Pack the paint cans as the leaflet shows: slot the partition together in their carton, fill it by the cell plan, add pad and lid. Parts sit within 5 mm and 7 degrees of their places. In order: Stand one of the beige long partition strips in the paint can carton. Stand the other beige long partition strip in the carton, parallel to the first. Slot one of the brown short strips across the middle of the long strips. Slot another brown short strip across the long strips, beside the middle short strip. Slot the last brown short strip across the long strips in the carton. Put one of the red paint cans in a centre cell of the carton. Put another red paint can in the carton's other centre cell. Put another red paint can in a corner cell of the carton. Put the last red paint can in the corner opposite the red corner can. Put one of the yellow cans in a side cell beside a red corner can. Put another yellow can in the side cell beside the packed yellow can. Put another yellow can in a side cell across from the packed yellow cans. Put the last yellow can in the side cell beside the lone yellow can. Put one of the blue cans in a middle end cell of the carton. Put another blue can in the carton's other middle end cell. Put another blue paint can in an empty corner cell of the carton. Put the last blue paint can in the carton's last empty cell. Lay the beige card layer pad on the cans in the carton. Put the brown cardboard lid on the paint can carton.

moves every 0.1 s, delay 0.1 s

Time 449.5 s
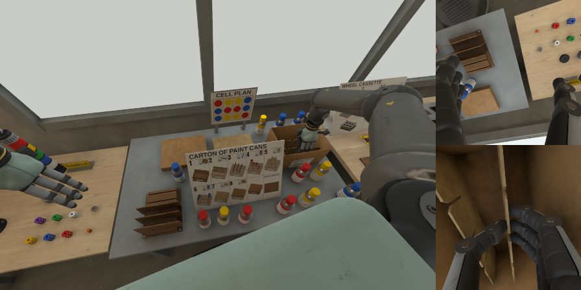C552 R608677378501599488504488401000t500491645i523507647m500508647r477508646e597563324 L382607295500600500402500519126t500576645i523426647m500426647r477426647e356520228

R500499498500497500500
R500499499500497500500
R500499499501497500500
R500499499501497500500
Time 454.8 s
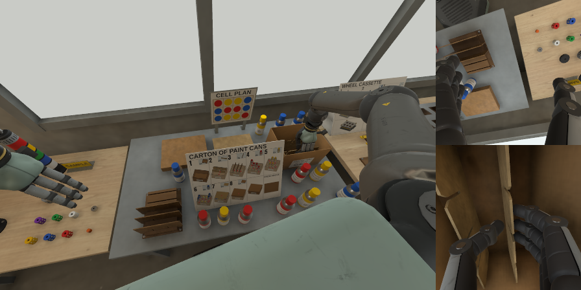C552 R608679378502599489515488402009t500486645i523512647m500512647r477513646e596564324 L382607295500600500402500519126t500576645i523426647m500426647r477426647e356520228

Rt500505500i500494500m500494500r500495500
Rt500505500i500494500m500495500r500495500
Rm500495500r500495500
Rt500502499i500498499m500498499r500499500
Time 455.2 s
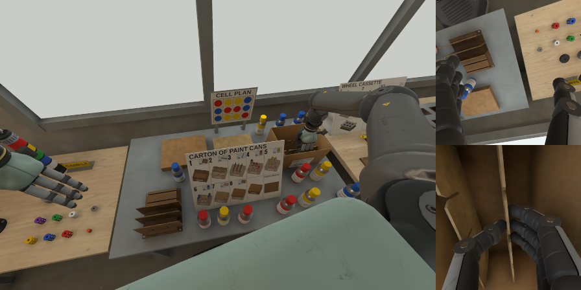C552 R608679378502599489515488402000t500490645i523507648m500507647r477508647e596564324 L382607295500600500402500519126t500576645i523426647m500426647r477426647e356520228

Rt500508495i500495497m500496497r500497498
Rt500514493i500493496m500493496r500495497
Rt500516492i500492496m500492496r500493496
hold
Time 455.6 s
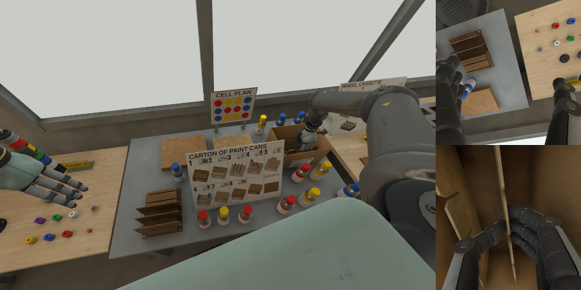C552 R608679378502599489515488402000t500491644i523506646m500507646r477507646e596564324 L382607295500600500402500519126t500576645i523426647m500426647r477426647e356520228

Rr500492497
Rt500513493r500493497
Rt500510495i500495498m500494498r500495498
Rt500508496i500496498m500495498r500496498
R499499500499500500500t500507497m500496498
Rt500506498i500497499m500497499r500497499
Rt500502499i500499500m500499500r500499500
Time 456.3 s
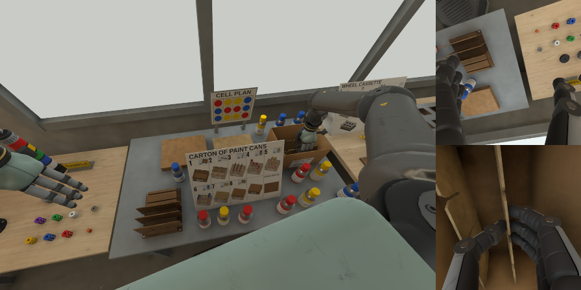C552 R607679378502599488515488402000t500491644i523506647m500507646r477508646e596564325 L382607295500600500402500519126t500576645i523426647m500426647r477426647e356520228

R500498498t500500499i500499500m500500501r500500501
Rt500499500i500501500m500501500r500501500
hold
Rt500499500i500501500m500501499r500501499
